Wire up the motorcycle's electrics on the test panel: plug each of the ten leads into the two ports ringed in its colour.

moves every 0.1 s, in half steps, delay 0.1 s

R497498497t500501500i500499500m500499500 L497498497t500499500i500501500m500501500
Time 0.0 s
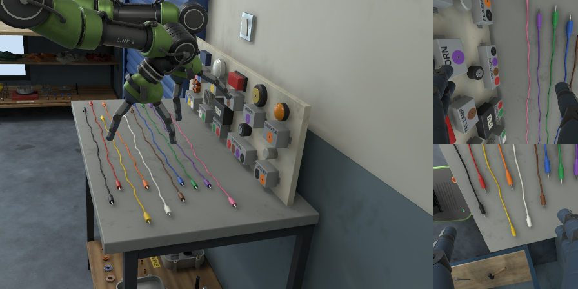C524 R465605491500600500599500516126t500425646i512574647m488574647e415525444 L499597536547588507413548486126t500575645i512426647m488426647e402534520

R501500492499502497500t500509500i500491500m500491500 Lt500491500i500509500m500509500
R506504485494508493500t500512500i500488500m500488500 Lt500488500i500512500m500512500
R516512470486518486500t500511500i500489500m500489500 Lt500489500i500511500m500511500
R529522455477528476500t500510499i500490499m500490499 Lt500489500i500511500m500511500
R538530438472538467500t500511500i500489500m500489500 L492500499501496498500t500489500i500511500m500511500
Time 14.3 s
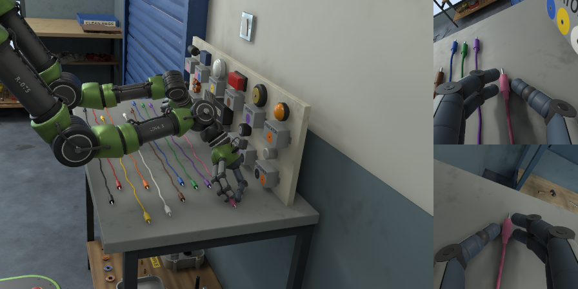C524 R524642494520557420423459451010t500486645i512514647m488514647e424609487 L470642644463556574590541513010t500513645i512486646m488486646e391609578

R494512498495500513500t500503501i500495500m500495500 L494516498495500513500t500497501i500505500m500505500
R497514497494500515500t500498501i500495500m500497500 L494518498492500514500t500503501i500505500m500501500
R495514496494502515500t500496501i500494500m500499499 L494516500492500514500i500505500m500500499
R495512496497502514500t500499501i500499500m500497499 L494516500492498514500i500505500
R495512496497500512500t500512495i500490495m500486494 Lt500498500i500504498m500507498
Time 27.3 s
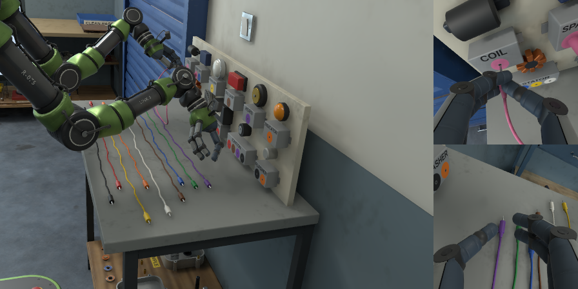C524 R507630522520557420422460452019t500481646i512517647m488518647e421606500 L471603669574557536513540409000t500503641i512499644m488487647e379606608

R503526486
hold
hold
R499500497
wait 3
L501498498499498504500
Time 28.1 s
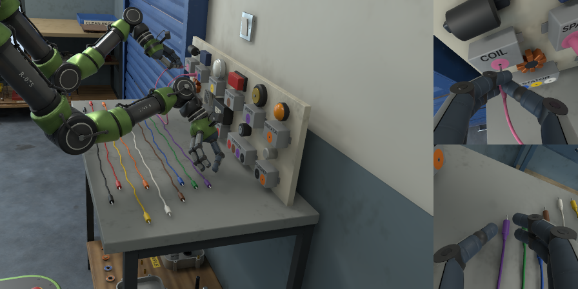C524 R508635520521557420422460452019t500481646i512517647m488518647e420608498 L471603669574557536513540409000t500503641i512499644m488487647e379606608

L503498499497496507500
L503498499496494511500
L504496500497492514500
L507496499t500489495m500516494
L508496501
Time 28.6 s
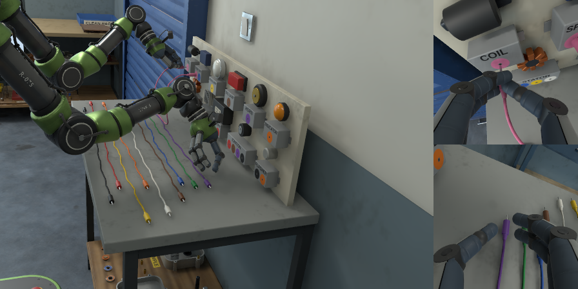C524 R508635520521557420422460452019t500481646i512517647m488518647e420608498 L472603670569562537514539409000t500503641i512499644m488487648e382604609

L510498502
L508498501
Lt500489494i500507496m500518492
L503496499500500500500t500490495
Lt500487493i500510495m500521491
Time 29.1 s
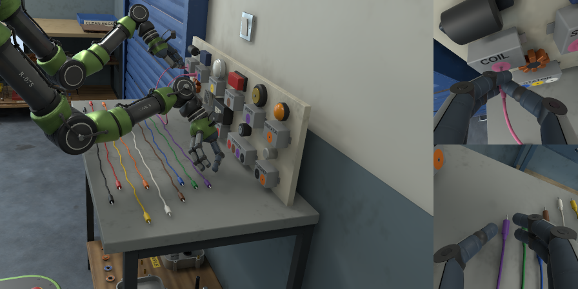C524 R508635520521557420422460451019t500481646i512517647m488518647e420608498 L474603670568563538514539409000t500503642i512499644m488487648e383603609

Lt500483490i500513493m500523489
Lt500480487i500515491m500526487
Lt500477485i500517489m500529485
L501498498t500475482i500519488m500531483
Lt500474481i500519487m500533482
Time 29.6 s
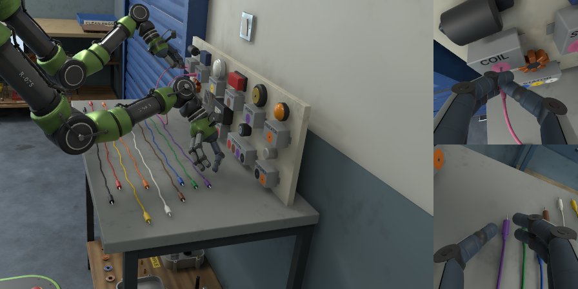C524 R508635520521557420422460452019t500481646i512517647m488518647e420608498 L474603670568563538514539409000t500503641i512502643m488487648e383603609

hold
hold
hold
L504498501
L507498503
L511498504
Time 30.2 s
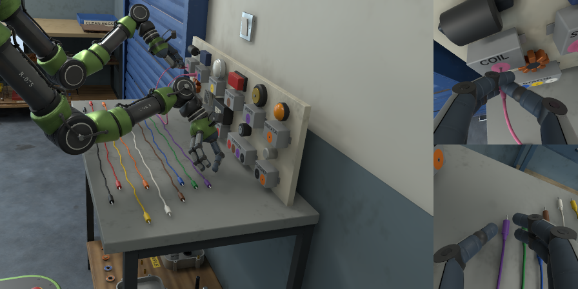C524 R508635520521557420422460452019t500481646i512517647m488518647e420608498 L474603670568564537514539409000t500503641i512503642m488487648e383603610

L516498504
L517498505
L517498505
L519498507
L520498508
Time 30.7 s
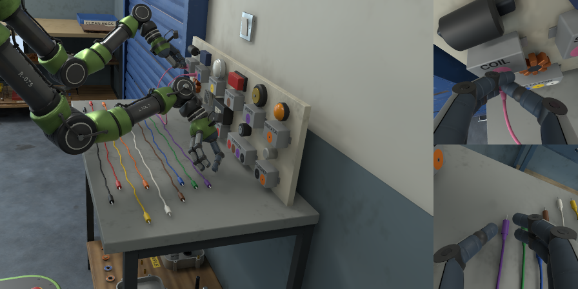C524 R508634520521557420422460451019t500481646i512517647m488518647e420608498 L476603671567564537514538409000t500503641i512503642m488487647e384601610

hold
hold
hold
hold
hold
L503498499t500478486i500513491m500524488
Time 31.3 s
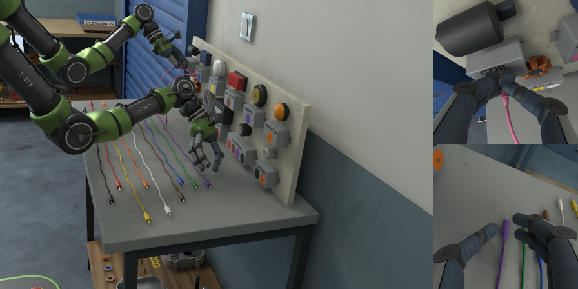C524 R508634520521557420422460451019t500481646i512517647m488518647e420608498 L477603671567564537514538409000t500504642i512503642m488489646e385600611

L499496497501500498500t500492496i500505497m500509497
Lt500501500i500499500m500499500
L497498497t500502500i500499500m500498500
L490500494502502494500t500503500i500498499m500497500
L480502490504504491500t500505500i500497499m500496500
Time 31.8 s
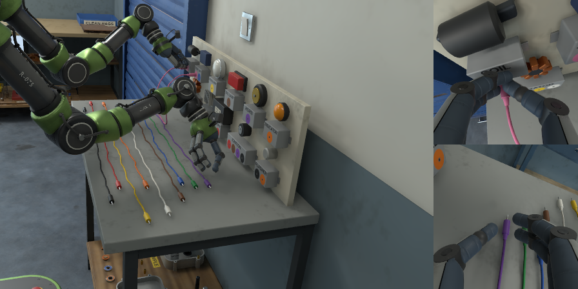C524 R508635520520557420422460452019t500481646i512517647m488518647e420608498 L477602671568563537514538409000t500505642i512500644m488486647e385601611

L470502488505506487500t500510502i500487501m500493500
L470502488505508487500t500511504i500485503
L478500491t500509503i500487503m500498500
L487500495t500505502m500501500
Lt500503501i500496501m500502500
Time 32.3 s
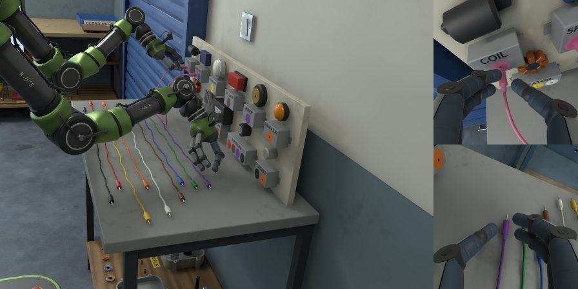C524 R508635520521557420422460452019t500481646i512517647m488518647e420608498 L473603670574557536514540409017t500517645i512485646m488481647e380605608

hold
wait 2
Lt500496500i500504500m500505500
hold
Lt500495500m500505500
Lt500495500i500504500m500505500
